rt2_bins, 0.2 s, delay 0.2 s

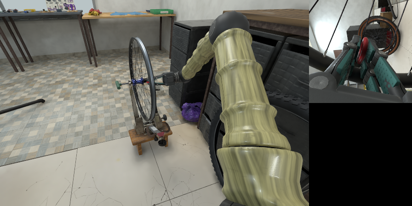R 810 -466 620, 28 96 -2, -35 8 -93, 12. Base. Head -33 36. Camera 124 -48 1040, 68 -44 -59, -54 -84 0

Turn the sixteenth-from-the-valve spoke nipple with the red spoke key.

0 128 128 129 103 137 138 241 128 128 128 128 128
